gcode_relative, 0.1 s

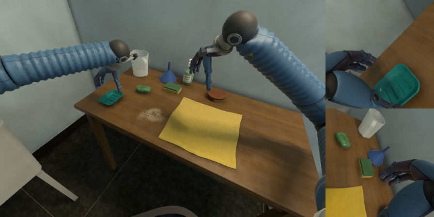R 595 -348 976, 0 0 -100, 100 0 0, 116, tips 15 -27 139, 23 111 142, 6 111 142, -11 111 137. L 805 5 844, -4 -4 -100, -72 -69 5, 109, tips 17 -13 147, 24 -135 133, 5 -139 138, -13 -136 132. Camera 141 -30 1289, 69 -25 -68, -30 -95 4

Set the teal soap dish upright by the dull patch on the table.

T1 G91 G1 X0.0 Y0.1 Z0.0
T2 G91 G1 X-0.8 Y-1.2 Z-9.8 A0.0 B0.0 C0.2 S108.6
